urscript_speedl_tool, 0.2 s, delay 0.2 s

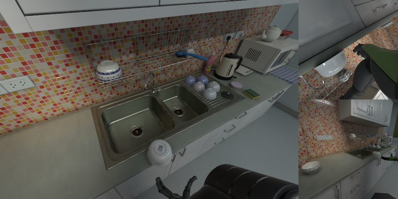R 124 651 180, -5 -30 95, -96 29 4, 96, tips 15 -36 106, 21 130 108, 4 130 108, -13 131 104. Base. Head -29 43. Camera 702, 0 68 73, 100 0 0

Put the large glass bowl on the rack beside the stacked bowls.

speedl(in_tool([-0.022, 0.044, 0.045, -0.07, 0.54, 0.43]), a=5)
rq_move(0)
set_thumb([0.000, 0.000, 0.000])
set_index([0.000, 0.000, 0.000])
set_middle([0.000, 0.000, 0.000])
set_ring([0.000, 0.000, 0.000])
set_base([0.000, 0.000, 0.00])
set_head([0.00, 0.00])
